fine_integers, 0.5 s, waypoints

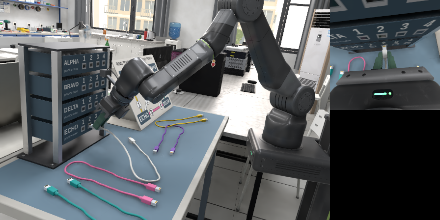R 701 294 93, 55 -11 -83, -18 -98 1, 13. Camera 374 1061 414, 15 -94 -29, -98 -18 11
70123,29359,9323,29308,-2662,9019,1342

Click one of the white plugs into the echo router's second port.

71407,29197,9384,29306,-2654,9030,9
